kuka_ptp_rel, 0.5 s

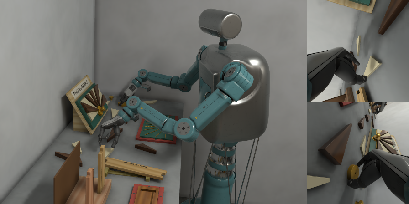R joints 18 40 15 74 73 -66 -103, 520 -506 778, 47 -24 -85, 45 89 0, 34, tips 15 11 125, 15 76 125, 6 43 75. L joints 47 8 -45 82 -11 -82 17, 609 144 810, 13 52 -85, -97 24 0, 26, tips 15 -18 125, 15 -75 126, 6 -44 74. Torso joints 271. Base. Camera 604 1552 1529, -13 -93 -34, -99 11 7

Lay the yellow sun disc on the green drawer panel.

R: PTP_REL {A1 -2.03, A2 2.25, A3 1.34, A4 7.23, A5 1.04, A6 -3.61, A7 4.72}
R: GRIP(16.9)
R: SET_thumb({thumb_x 0.9, thumb_y 9.4, thumb_z -1.0})
R: SET_index({index_x 0.9, index_y -8.9, index_z -1.8})
R: SET_middle({middle_x 0.0, middle_y 0.8, middle_z -5.0})
